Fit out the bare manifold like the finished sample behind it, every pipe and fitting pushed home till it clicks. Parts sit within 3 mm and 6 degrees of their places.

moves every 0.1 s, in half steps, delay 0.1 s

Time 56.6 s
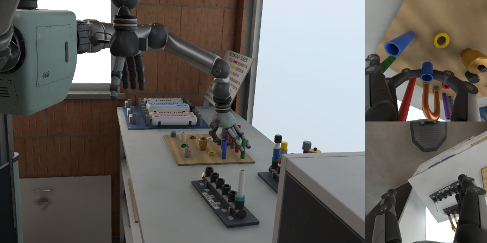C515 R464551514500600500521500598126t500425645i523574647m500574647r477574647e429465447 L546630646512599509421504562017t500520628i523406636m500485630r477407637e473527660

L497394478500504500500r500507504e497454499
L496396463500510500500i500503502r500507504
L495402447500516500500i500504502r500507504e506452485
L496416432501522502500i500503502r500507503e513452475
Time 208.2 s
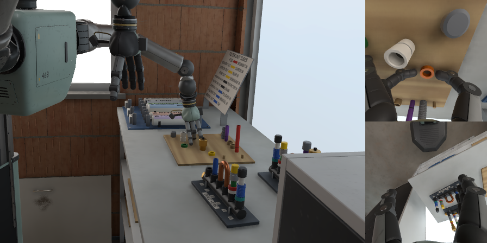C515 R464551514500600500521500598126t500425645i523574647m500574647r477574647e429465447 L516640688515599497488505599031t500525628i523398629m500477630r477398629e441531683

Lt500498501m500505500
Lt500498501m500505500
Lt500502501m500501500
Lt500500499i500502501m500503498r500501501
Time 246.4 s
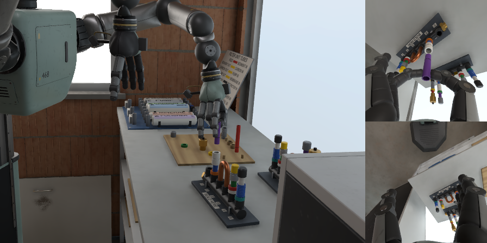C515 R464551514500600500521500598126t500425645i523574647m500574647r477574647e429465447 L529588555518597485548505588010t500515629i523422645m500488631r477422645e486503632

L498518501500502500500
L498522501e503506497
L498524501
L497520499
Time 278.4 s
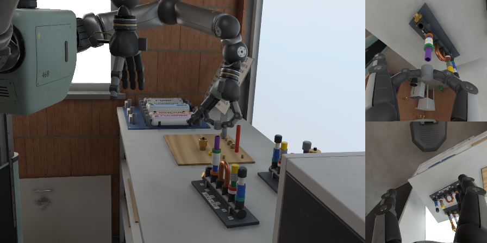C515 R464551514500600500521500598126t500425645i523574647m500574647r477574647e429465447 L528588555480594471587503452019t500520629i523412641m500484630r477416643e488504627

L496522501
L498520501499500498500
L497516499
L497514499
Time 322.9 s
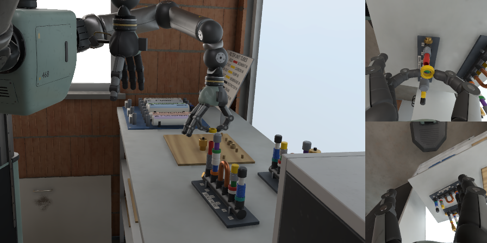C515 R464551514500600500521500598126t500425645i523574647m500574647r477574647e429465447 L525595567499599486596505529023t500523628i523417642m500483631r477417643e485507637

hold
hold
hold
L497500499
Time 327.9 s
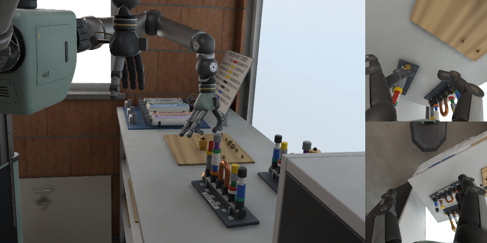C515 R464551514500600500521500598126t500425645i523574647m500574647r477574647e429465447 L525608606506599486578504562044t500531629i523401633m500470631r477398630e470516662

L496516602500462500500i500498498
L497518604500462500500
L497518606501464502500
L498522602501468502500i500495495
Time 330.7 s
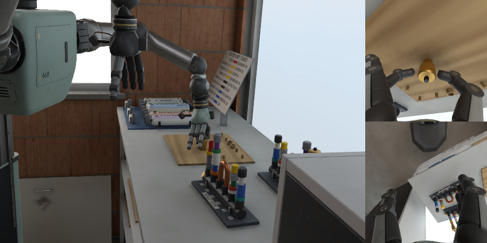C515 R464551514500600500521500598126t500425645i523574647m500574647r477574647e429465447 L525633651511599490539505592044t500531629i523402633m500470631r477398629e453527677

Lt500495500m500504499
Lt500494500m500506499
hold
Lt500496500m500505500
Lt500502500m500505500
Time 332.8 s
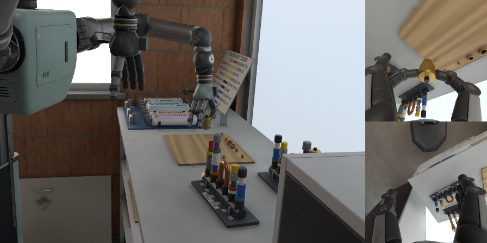C515 R464551514500600500521500598126t500425645i523574647m500574647r477574647e429465447 L525602624508599487564505577028t500525629i523422645m500480630r477421645e459517672

L497466396500536500500
L498466391500536500500e554468446
L498468393500536500500e551456439
L499468395498536501500e548454434
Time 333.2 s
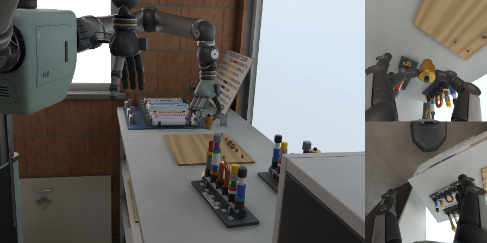C515 R464551514500600500521500598126t500425645i523574647m500574647r477574647e429465447 L525595601504599486582505556028t500525629i523423645m500480630r477422645e470510661

L497468396500534500500e546462430
L497468396500530500500
L496472400498526501500
L497480415498520501500
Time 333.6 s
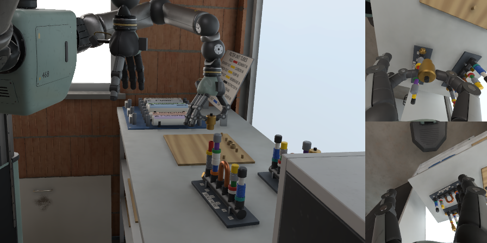C515 R464551514500600500521500598126t500425645i523574647m500574647r477574647e429465447 L525589578500599485593506536028t500525629i523423645m500480630r477422645e479503646

L496486432500514500500
L496494451500508500500
L496500470499504498500
L498502486
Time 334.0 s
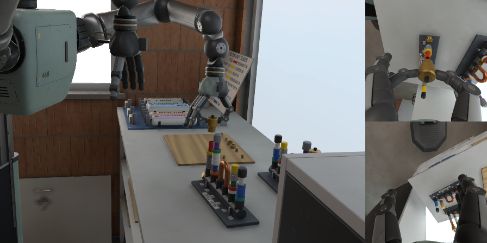C515 R464551513500600500521500598126t500425645i523574647m500574647r477574647e429465447 L525588567499599485596505529028t500525629i523423645m500480630r477422645e483502637

hold
L497500499
hold
hold
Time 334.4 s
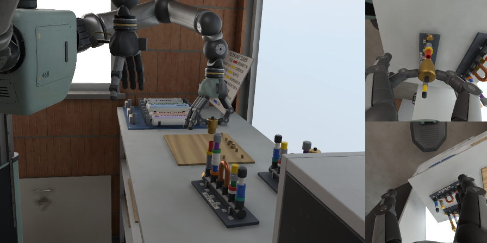C515 R464551514500600500521500598126t500425645i523574647m500574647r477574647e429465447 L525589566499599485596505529028t500525629i523423645m500480630r477422645e484503637

Lt500483491i500498499m500525485r500499499
Lt500479488i500499499m500530480
Lt500478488m500532479r500499500
Lt500478487
Lm500532478r500501501
hold
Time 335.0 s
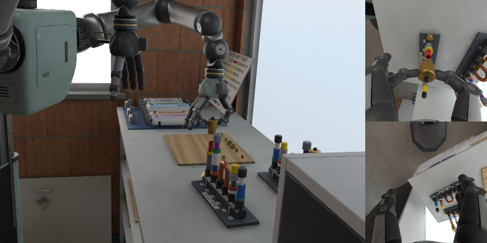C515 R464551514500600500521500598126t500425645i523574647m500574647r477574647e429465447 L525589566499599485596505529027t500524629i523422645m500480630r477422645e484503637

L498498501
L498506501
L498516501
L498522501501502497500
L498522501
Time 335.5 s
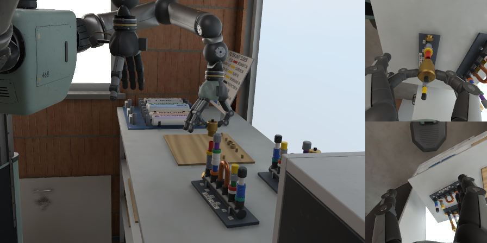C515 R464551514500600500521500598126t500425645i523574647m500574647r477574647e429465447 L525592567500599486596504528027t500524629i523422645m500480630r477422645e484504637

L497520499
L497516499e504502492
L497512499
L496508499
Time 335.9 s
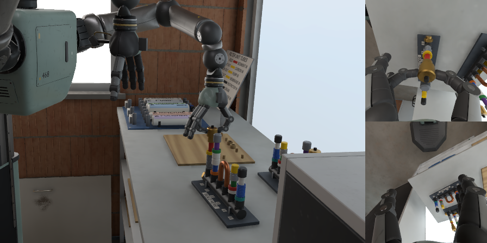C515 R464551514500600500521500598126t500425645i523574647m500574647r477574647e429465447 L525596567500599486596504528027t500524629i523422645m500480630r477422645e485505636

L496504499
L498500501
hold
hold
L497508499t500483491m500526485
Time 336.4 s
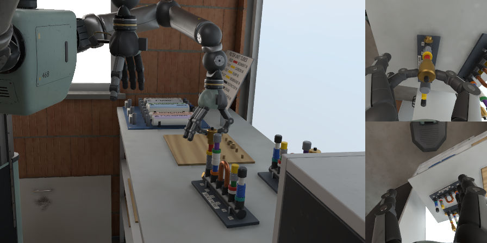C515 R464551514500600500521500598126t500425645i523574647m500574647r477574647e429465447 L525597567500599486596504528027t500524629i523422645m500480630r477422645e485506636

L497516499t500494497m500510496
L497512499t500501500m500501500
L498502501m500499500
Lt500501500
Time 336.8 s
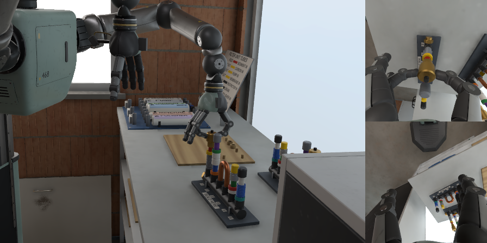C515 R464551514500600500521500598126t500425645i523574647m500574647r477574647e429465447 L525600567500599486596504528030t500526629i523422645m500479631r477422645e485507636

Lt500501500
Lt500503500m500498500
L497496499t500507500i500492496m500493499r500492496
L497484499t500507500i500487493m500492499r500486492
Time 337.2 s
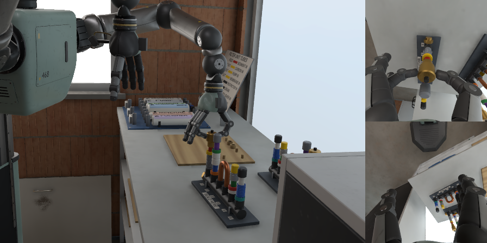C515 R464551514500600500521500598126t500425645i523574647m500574647r477574647e429465447 L525600567500599486596504528036t500529629i523420644m500476631r477421645e485507636

L497472499t500503500i500486492m500495500r500483489
L496470499499500503500t500499500i500487492m500499500r500487491
L495476497i500490493r500489492
L497488499i500491493
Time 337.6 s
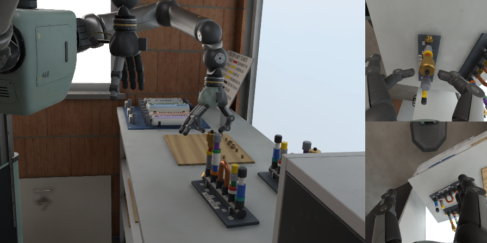C515 R464551514500600500521500598126t500425645i523574647m500574647r477574647e429465447 L525595567499599485596505528043t500531629i523405635m500471631r477405635e484505637

Lr500495496
hold
Lr500498498
L496498499i500499499
hold
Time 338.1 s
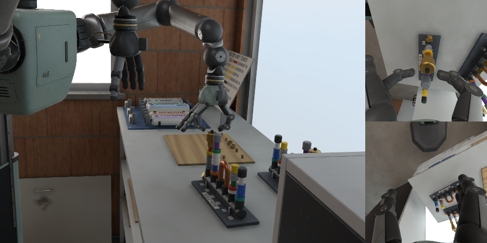C515 R464551514500600500521500598126t500425645i523574647m500574647r477574647e429465447 L525594566499599485596505528041t500530629i523398630m500471631r477398629e484505636

Lt500498500m500502500
Lt500494500m500505500
Lt500491500m500508500
Lt500489500m500510500
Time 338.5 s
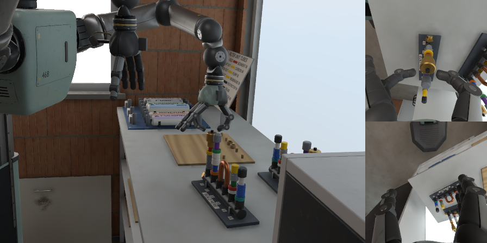C515 R464551514500600500521500598126t500425645i523574647m500574647r477574647e429465447 L525594566499599485596505528033t500526629i523398629m500476631r477398629e484505637

Lt500491500m500511500
Lt500492500m500505500
Lt500494500m500505500
Lt500502498m500505498
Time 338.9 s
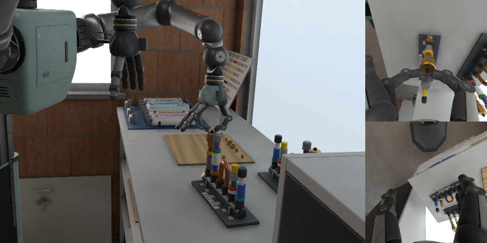C515 R464551514500600500521500598126t500425645i523574647m500574647r477574647e429465447 L525594566499599485596505528015t500516630i523398629m500484631r477398629e484505637

Lt500495494i500504504m500517490r500503503
Lt500500499i500499500m500502500r500499500
Lt500499500i500499500m500501501r500499500
Lt500491497i500501501m500509496r500503502
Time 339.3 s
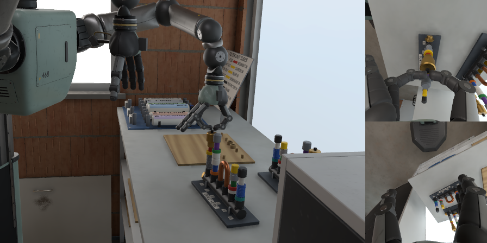C515 R464551514500600500521500598126t500425645i523574647m500574647r477574647e429465447 L525594566499599485596505528006t500515627i523398630m500492628r477397629e484505637

Lt500499502i500499499m500496503r500500499
L497502499500498500500t500500502m500494503r500499499
L497508499
L495532497m500493504
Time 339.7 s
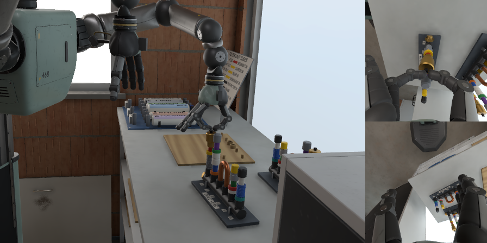C515 R464551514500600500521500598126t500425645i523574647m500574647r477574647e429465447 L525594566499599485596505529002t500513628i523398630m500493627r477398629e484505637

L495552497m500492505
L494550500m500491509
Lt500500502m500492510
Lt500494499i500501501m500501505r500503503
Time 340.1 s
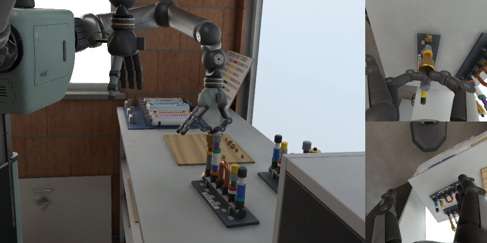C515 R463551514501600500521500598126t500425645i523574647m500574647r477574647e429465447 L525596566501599485596503529003t500514626i523399630m500493621r477398629e485506636

L494544500t500488496i500503503m500511500r500506505
Lt500482491i500506505m500520493r500506505
L492544501t500481490i500508506m500522492r500506505
L492546501i500507505r500506505
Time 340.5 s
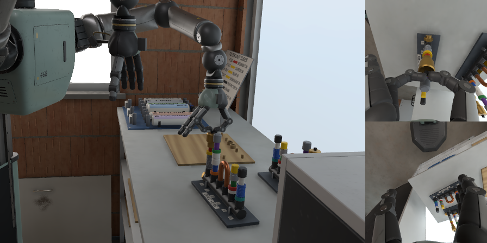C515 R463551514500600500521500598126t500425645i523574647m500574647r477574647e429465447 L525597566501599485596503529000t500512624i523404635m500496618r477403634e485507636

L489550499t500483492i500507505m500517497r500507505
L489552499t500485493i500507504m500515498
Lt500486494i500507504m500514500
Lt500487495i500506504m500512501r500505503
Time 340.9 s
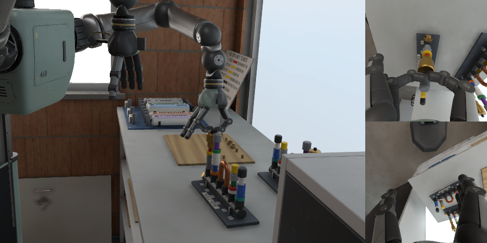C515 R463551514500600500521500598126t500425645i523574647m500574647r477574647e429465447 L525597566502599485596503529000t500511624i523413641m500496618r477410639e485507636

Lt500487496i500507504m500512502r500505503
Lt500488496i500505503m500511502r500505503
L490546501i500502501
L490522501t500492499i500494497m500506505r500497498
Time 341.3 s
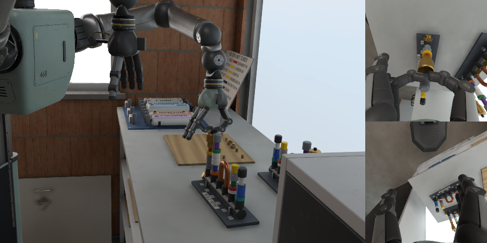C515 R463551514500600500521500598126t500425645i523574647m500574647r477574647e429465447 L525597566502599485596503529000t500512624i523419644m500496618r477415642e485507636

L491496499t500500503i500485490m500496510r500489493
L494486500t500505504i500485490m500489511r500488492
L492484501t500506502m500486510r500489492e497488499
Lt500505502i500491492m500485509
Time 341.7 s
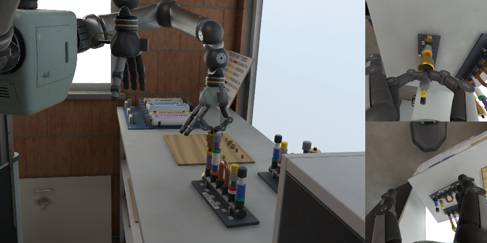C515 R464551514500600500521500598126t500425645i523574647m500574647r477574647e429465447 L525594566499599485596506529008t500515628i523403634m500490628r477404635e484505636

Lm500490505r500496496
Lm500498501r500496496
L500500500i500498498m500502498
Lm500503498r500498498
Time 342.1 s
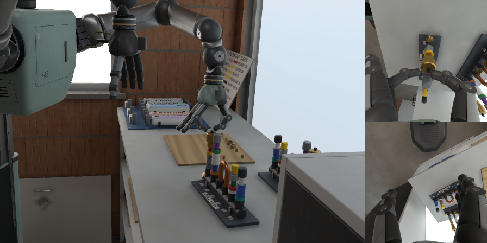C515 R464551514500600500521500598126t500425645i523574647m500574647r477574647e429465447 L524594566499599485596505529018t500518629i523402633m500482632r477402633e484505637

Li500498498
hold
Li500498498
Lt500502500m500498500
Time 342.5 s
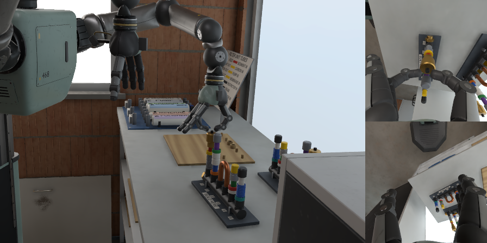C515 R464551514500600500521500598126t500425645i523574647m500574647r477574647e429465447 L525594567499599485596506529017t500518629i523404635m500484631r477404635e484505637

L497498499t500505500i500496497m500495500
Lt500509500m500491500
Lt500511501i500495496m500489500
Lt500509500i500496496m500491500
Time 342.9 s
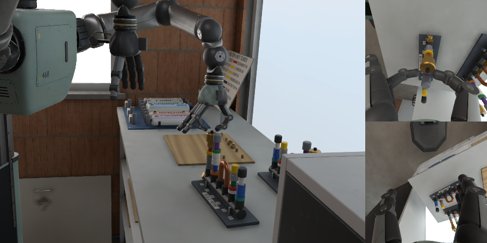C515 R464551514500600500521500598126t500425645i523574647m500574647r477574647e429465447 L525594567499599485596506529032t500525629i523401632m500476631r477404635e484505637

Li500496497
Lt500504500
Lt500502500
hold
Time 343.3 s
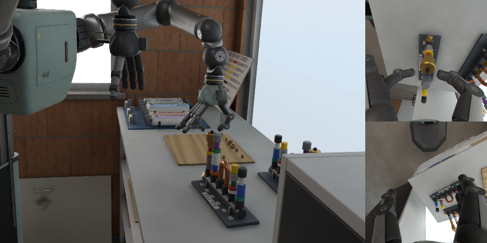C515 R464551514500600500521500598126t500425645i523574647m500574647r477574647e429465447 L525594567499599485596506529043t500531629i523398630m500471631r477404635e484504637

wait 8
L497506499
L497514499
L498520501
L498522501
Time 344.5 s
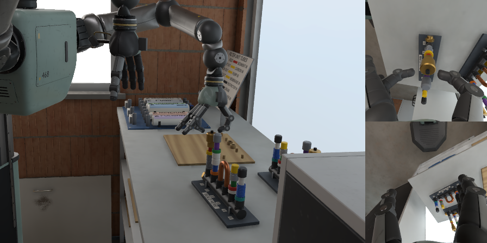C515 R464551514500600500521500598126t500425645i523574647m500574647r477574647e429465447 L525596566499599485596506529043t500531629i523397629m500471631r477404635e485506636

L498518501
L499510498
L497504499
hold
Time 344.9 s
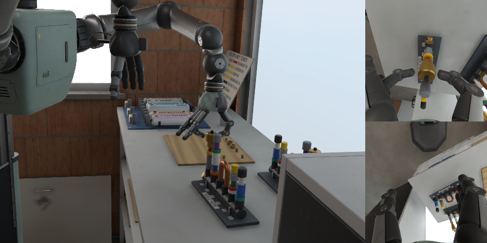C515 R464551514500600500521500598126t500425645i523574647m500574647r477574647e429465447 L525600566499599485596506529043t500531629i523397629m500471631r477404635e485508636

hold
hold
Lt500495500m500504500r500493494
Lt500493500m500505500
Lm500505500
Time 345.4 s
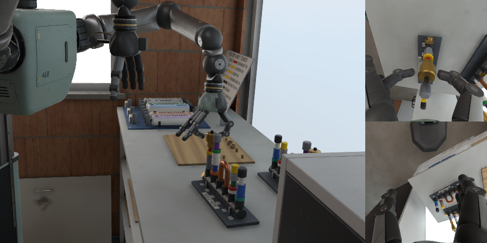C515 R464551514500600500521500598126t500425645i523574647m500574647r477574647e429465447 L525600567499599485596506529042t500531629i523397629m500471631r477403634e485508636

Lm500505500
L497498499t500502500m500505500
Lm500505500
Lt500501499m500501499
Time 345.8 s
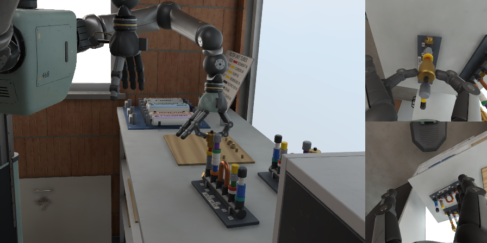C515 R464551514500600500521500598126t500425645i523574647m500574647r477574647e429465447 L525600567499599485596506529032t500527629i523397629m500478631r477398630e485508636

Lt500496498i500502502m500505497r500501500
Lt500492497i500506505m500510495r500504503
Lt500490496m500513494r500506505
Li500506505r500506504
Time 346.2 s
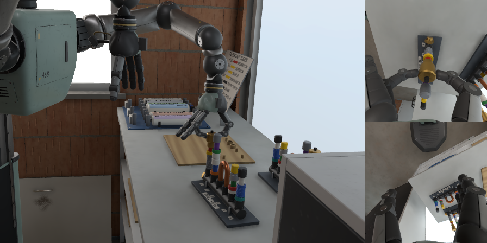C515 R464551514500600500521500598126t500425645i523574647m500574647r477574647e429465447 L525600567499599485596506529029t500526628i523401632m500480630r477404635e485508636

Lt500491497i500506505m500513495r500504503
Lt500491497i500506505m500514494r500503502
Li500507505
L497496499
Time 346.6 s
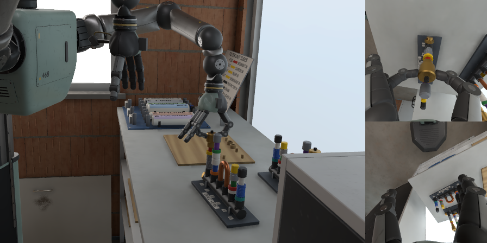C515 R464551514500600500521500598126t500425645i523574647m500574647r477574647e429465447 L525600567499599485596506529028t500525629i523407638m500480630r477412640e485508636

L497494499
L497492499
L497490499i500502501r500498499
L497490499
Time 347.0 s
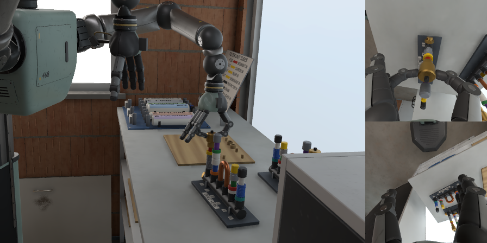C515 R464551514500600500521500598126t500425645i523574647m500574647r477574647e429465447 L525600567499599485596506529028t500525629i523412640m500480631r477413641e485507636

L497490499500500500500i500502501
Li500503502
hold
hold
L497494499t500495498m500507497
